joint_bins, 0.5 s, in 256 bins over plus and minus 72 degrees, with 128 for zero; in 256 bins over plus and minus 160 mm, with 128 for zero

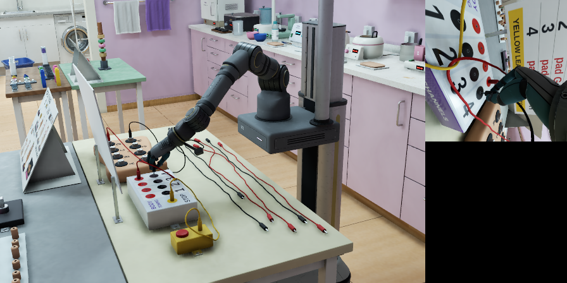R joints -41 55 -11 71 -57 41 57, 608 219 855, 16 -52 -84, 98 18 7, 1, tips 14 30 105, 13 49 106, 5 37 55. Torso joints 521. Base. Camera 937 1651 1456, -33 -88 -34, -93 36 -4

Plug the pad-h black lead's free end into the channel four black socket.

128 129 128 127 128 128 129 0 128 129 127 129 127 128 128 128 129 128 128 128 128
